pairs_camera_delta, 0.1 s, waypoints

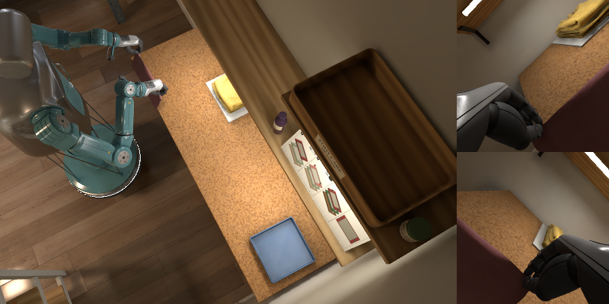R -319 -272 1763, 10 26 96, 88 -48 4, 0, tips 15 44 122, 21 57 125, 4 55 124. L -437 -481 1831, 10 25 96, -87 48 -4, 0, tips 16 -45 121, 22 -57 125, 4 -54 123. Base. Camera 1698, -1 -30 -95

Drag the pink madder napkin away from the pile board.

R: position x=+23 y=-8 z=+20 rotation rx=-1.0 ry=-2.1 rz=+0.6 grip=+1 thumb thumb_x=+0 thumb_y=+5 thumb_z=-2 index index_x=+0 index_y=-6 index_z=-2 middle middle_x=+0 middle_y=+0 middle_z=-1 | L: position x=+24 y=-7 z=+19 rotation rx=-1.3 ry=-2.4 rz=+0.7 thumb thumb_x=+2 thumb_y=-9 thumb_z=-4 index index_x=-1 index_y=+10 index_z=-4 middle middle_x=+0 middle_y=+0 middle_z=+1 | base forward=+0 left=+0 turn_left=+0.0
